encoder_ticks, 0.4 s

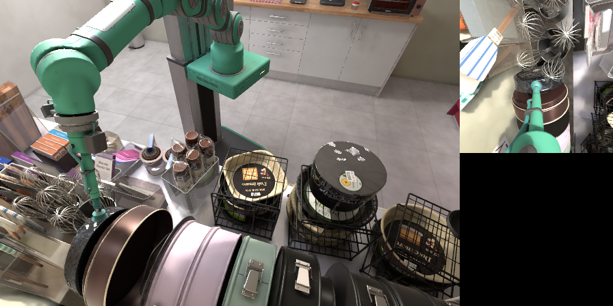R joints 74 51 3 44 -8 65 -115, 344 -810 1059, 26 -39 -88, -28 84 -45, 0. Torso joints 586. Camera 717 -809 1544, -41 50 -76, 79 62 -1
2885,2633,2078,2554,1962,2784,738,0,586

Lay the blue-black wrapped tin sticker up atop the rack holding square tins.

2877,2622,2079,2562,1945,2783,750,0,586
